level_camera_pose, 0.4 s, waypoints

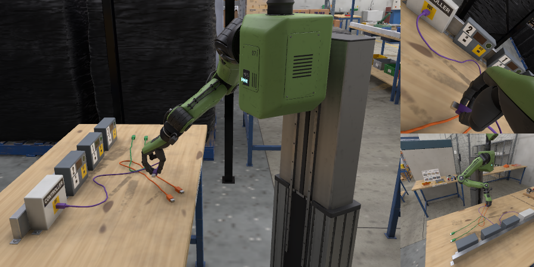R -171 580 1205, 4 99 10, -97 1 24, 10, tips 15 34 124, 23 59 125, 6 59 125, -10 43 56. Base. Camera 645, -1 35 94, 100 2 0
R457645551504599510403501524010t500500500i500500500m500500500r500500500 B500500500

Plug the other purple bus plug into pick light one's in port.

R442644565498599514423490563000t502526489i499487495m499487494
